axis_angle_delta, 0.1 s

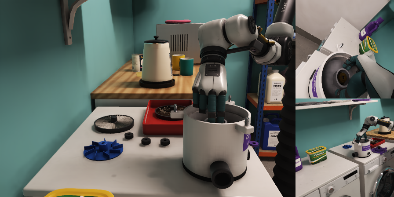R 614 -142 122, 0 0 -100, 88 48 0, 64, tips 15 7 124, 24 87 125, 7 86 125, -10 40 66, -22 39 59. Base. Camera 1142 154 354, -68 -68 -28, -70 71 -3

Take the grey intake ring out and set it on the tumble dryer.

position: 0.0 0.0 -0.5; rotation: -0.09 -0.89 -0.44 0.1; gripper: 5.3; thumb: 0.0 0.6 0.0; index: 0.0 -0.5 0.0; middle: 0.0 -0.5 0.0; ring: 0.0 0.0 0.0; little: 0.0 0.0 0.0
base: 0.0 0.0 0.0
